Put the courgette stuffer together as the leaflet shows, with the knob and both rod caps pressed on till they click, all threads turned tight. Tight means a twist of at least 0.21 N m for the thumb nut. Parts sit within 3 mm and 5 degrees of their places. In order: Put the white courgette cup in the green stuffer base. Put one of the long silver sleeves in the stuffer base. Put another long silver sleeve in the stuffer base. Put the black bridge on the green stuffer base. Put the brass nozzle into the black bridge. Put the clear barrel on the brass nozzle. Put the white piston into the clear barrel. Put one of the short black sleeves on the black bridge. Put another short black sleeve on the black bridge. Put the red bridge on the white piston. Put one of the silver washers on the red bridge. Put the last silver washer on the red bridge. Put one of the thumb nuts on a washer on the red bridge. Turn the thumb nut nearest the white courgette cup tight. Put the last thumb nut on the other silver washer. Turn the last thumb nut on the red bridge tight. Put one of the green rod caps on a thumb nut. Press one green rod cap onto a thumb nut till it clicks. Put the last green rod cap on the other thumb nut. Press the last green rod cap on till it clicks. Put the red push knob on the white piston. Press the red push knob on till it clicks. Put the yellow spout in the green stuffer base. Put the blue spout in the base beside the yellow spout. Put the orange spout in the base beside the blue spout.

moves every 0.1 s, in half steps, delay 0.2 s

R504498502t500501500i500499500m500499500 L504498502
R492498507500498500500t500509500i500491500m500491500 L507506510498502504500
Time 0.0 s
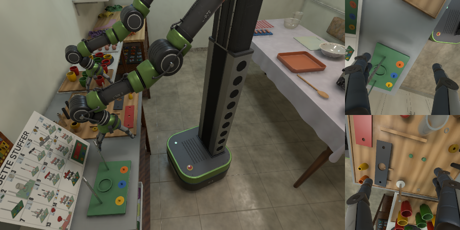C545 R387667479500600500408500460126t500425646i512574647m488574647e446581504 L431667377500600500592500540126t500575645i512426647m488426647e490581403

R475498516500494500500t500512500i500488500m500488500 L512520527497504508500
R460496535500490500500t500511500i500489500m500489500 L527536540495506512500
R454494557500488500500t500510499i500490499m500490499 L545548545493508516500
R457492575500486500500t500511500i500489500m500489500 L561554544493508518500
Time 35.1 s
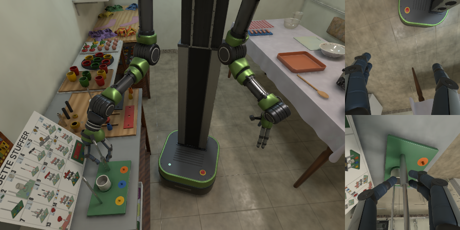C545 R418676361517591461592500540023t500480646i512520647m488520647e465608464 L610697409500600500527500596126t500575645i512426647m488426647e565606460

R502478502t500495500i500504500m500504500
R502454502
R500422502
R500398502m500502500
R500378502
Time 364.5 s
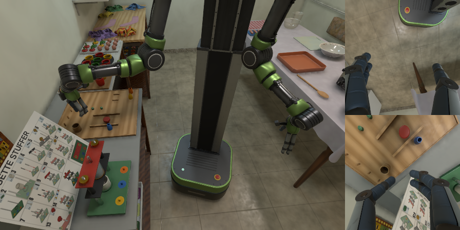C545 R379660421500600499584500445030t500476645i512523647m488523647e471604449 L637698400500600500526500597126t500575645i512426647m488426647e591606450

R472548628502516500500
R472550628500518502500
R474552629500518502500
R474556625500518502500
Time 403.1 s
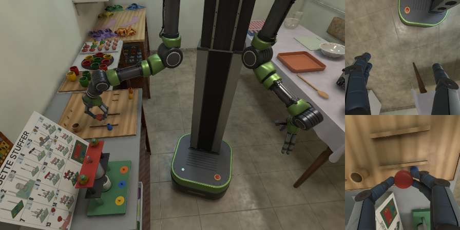C545 R395677427500600500600500506031t500476645i512524647m488524646e492608460 L637698400500600500526500597126t500575645i512426647m488426647e591606450

R499416386
R503416384
R509418384
R515420385
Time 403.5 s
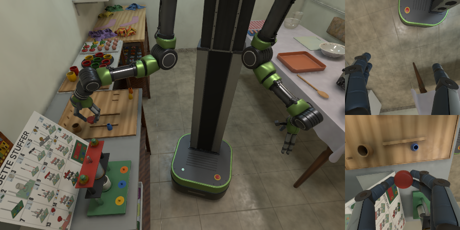C545 R393663408500600500600500507031t500476645i512524647m488524646e485607455 L637698400500600500526500597126t500575645i512426647m488426647e591606450

R521420385i500487496m500487496
R528420384
R534422384500500498500
R539424386
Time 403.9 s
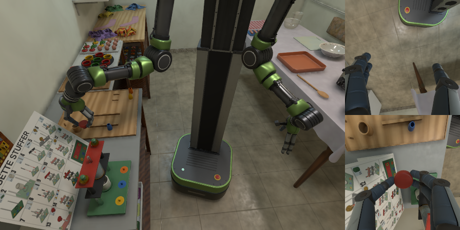C545 R395651389500600500600500507031t500476645i512524647m488524646e479606448 L637698400500600500526500597126t500575645i512426647m488426647e591606450

R543426387
R549428389
R555430389
R563434390
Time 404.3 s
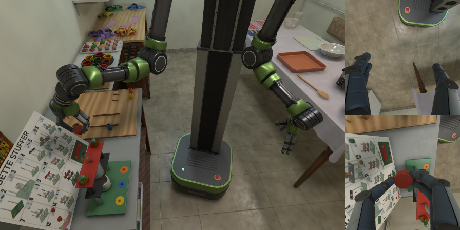C545 R401639370501600500600499507031t500476645i512524646m488524646e474602437 L637698400500600500526500597126t500575645i512426647m488426647e591606450

R569440392
R573456400
R570474412
R552502441
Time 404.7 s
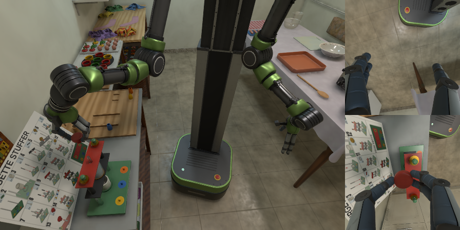C545 R411628352501600500600499507031t500476645i512524646m488524646e472598425 L637698400500600500526500597126t500575645i512426647m488426647e591606450

R532522468
R515522489
R504514498
hold
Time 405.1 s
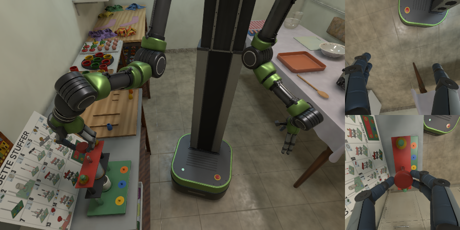C545 R419629342501600501600499507031t500476645i512524646m488524646e474595418 L637698400500600500526500597126t500575645i512426647m488426647e591606450

hold
hold
hold
R502512504498500500500
R500526506496500500500
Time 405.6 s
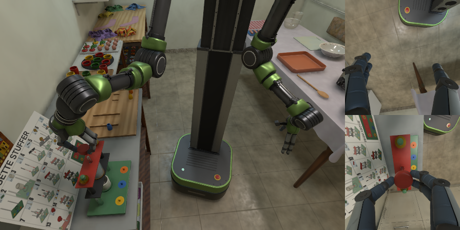C545 R420630342501600500600499507031t500476645i512524646m488524646e474595418 L637698400500600500526500597126t500575645i512426647m488426647e591606450

R500534506
R500530504
R502524502
R502520502
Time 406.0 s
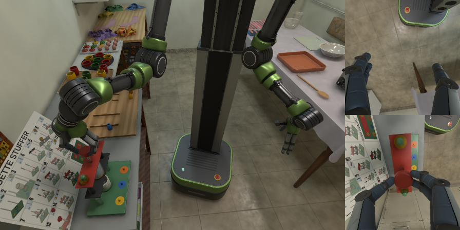C545 R419634342501600499600499507031t500476645i512524646m488524646e474596420 L637698400500600500526500597126t500575645i512426647m488426647e591606450

Rt500514496
hold
hold
hold
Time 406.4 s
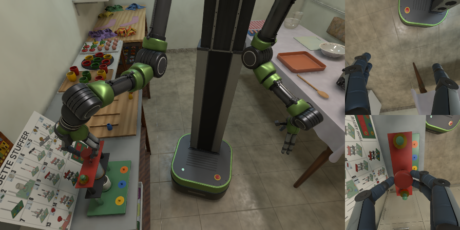C545 R419637342501600499600499507031t500476645i512524646m488524646e475596420 L637698400500600500526500597126t500575645i512426647m488426647e591606450

R500506502
R500510502
R502510502
hold
hold
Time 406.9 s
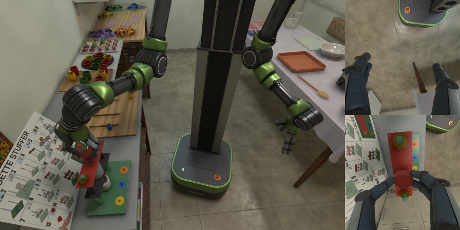C545 R419638342501600499600499507031t500476645i512524646m488524646e475596421 L637698400500600500526500597126t500575645i512426647m488426647e591606450

hold
Rt500507498i500493498m500493498
Rt500501500i500500501m500499500
Rt500499500i500502500m500502500
Rt500498500i500503500m500503500
R500500502t500497500i500504500m500504500
Rt500496500i500504500m500504500
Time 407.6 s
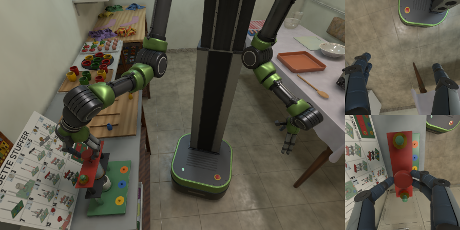C545 R420639342501600499600499507034t500474645i512525647m488525647e475597421 L637698400500600500526500597126t500575645i512426647m488426647e591606450

hold
hold
Rt500498500
hold
hold
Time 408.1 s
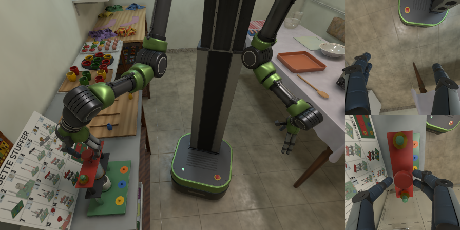C545 R419639342501600499600499507043t500470645i512530647m488530647e475597421 L637698400500600500526500597126t500575645i512426647m488426647e591606450

hold
R502482502
R504468502502500502500
R522462503
R540468505
R550480505502500502500
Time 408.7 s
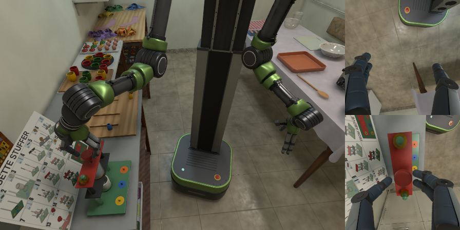C545 R420636342501600499600499507044t500469645i512530647m488530647e475596420 L637698400500600500526500597126t500575645i512426647m488426647e591606450

R546490505
R532496504
hold
hold
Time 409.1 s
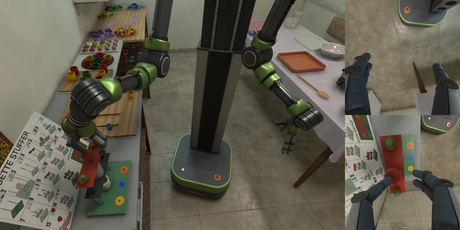C545 R427633343500600500600500507044t500469645i512530647m488530647e478597421 L637698400500600500526500597126t500575645i512426647m488426647e591606450

hold
hold
R500506502
R500514502
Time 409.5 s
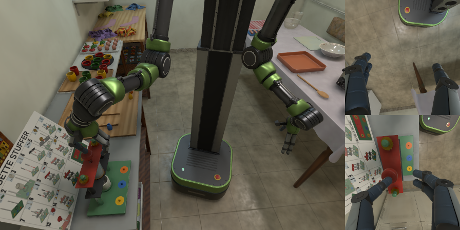C545 R428633343500600500600500507044t500469645i512530647m488530647e478598422 L637698400500600500526500597126t500575645i512426647m488426647e591606450

R500522502
R500526502
R502534502t500499501
R502542502
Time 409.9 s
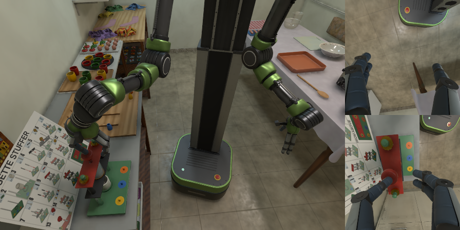C545 R428635343499600500600501506043t500470645i512530647m488530647e478598422 L637698400500600500526500597126t500575645i512426647m488426647e591606450

R502550502t500498502
R502556504t500497502
R504558504t500496503
hold
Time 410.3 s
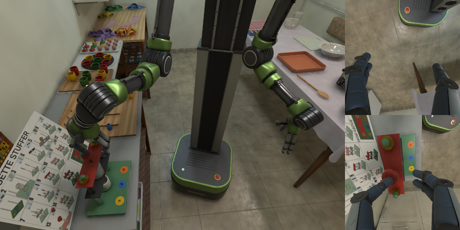C545 R427635343496600499600504506042t500471644i512530647m488530647e479598422 L637698400500600500526500597126t500575645i512426647m488426647e591606449

Rt500495504
Rt500495505
hold
Rt500494505
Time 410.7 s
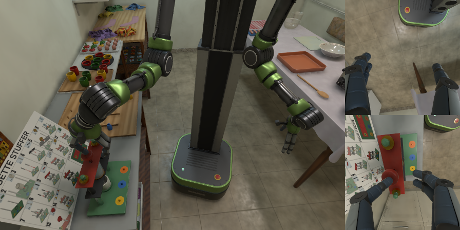C545 R427636343493600498600507506042t500470643i512530647m488530647e479598422 L638698401499600500526500597126t500575645i512426647m488426647e591606450

R492508493500500498500i500501500m500501500 L494500496
R492508493t500494505
Rt500494504
R494512498500500494500t500494502
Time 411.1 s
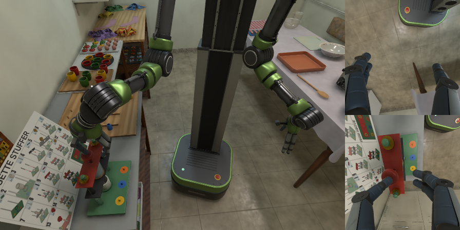C545 R428635343491600498599509506044t500469646i512530647m488530647e480598422 L637698401500600500526500597126t500575645i512426647m488426647e591606450

Rt500492501
R498512502t500491501
R498510502
R496508502t500491500 L498498500
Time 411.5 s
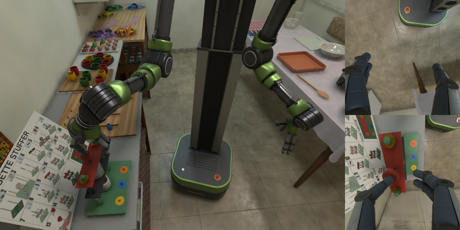C545 R427635342491600498599509506043t500470647i512530647m488530647e480599422 L637698400500600500526500597126t500575645i512426647m488426647e591606449

R496506502
R498504504
R500502504t500495500
R502500504t500497499
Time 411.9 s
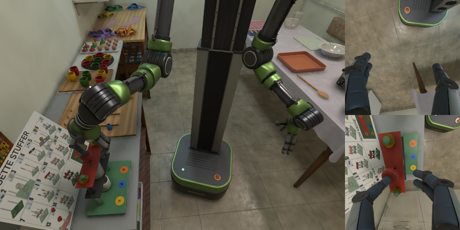C545 R427635342492600498600508506048t500466647i512531647m488530647e480598422 L637698400500600500526500597126t500575645i512426647m488426647e591606449

Rt500498499
Rt500500499
Rt500503499
R500498502t500505500
